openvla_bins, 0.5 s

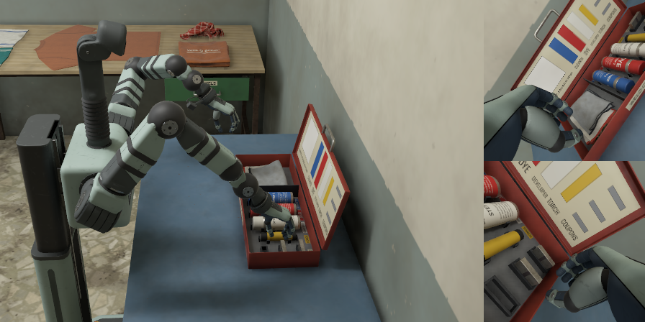R 104 207 1630, 0 87 49, 99 -7 13, 23, tips 13 22 105, 17 57 105, 3 57 105, -11 57 102. L -54 -107 1932, 6 86 51, -99 1 11, 23, tips 13 -21 104, 18 -57 105, 3 -57 105, -11 -57 103. Base. Camera 1132, 3 -86 -52

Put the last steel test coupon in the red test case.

113 149 83 131 112 119 117 128 125 128 128 131 128 128 131 128 128 131 128 128 128 128 128 128 128 73 128 128 128 128 128 128 128 128 128 128 128 128 128 128 128
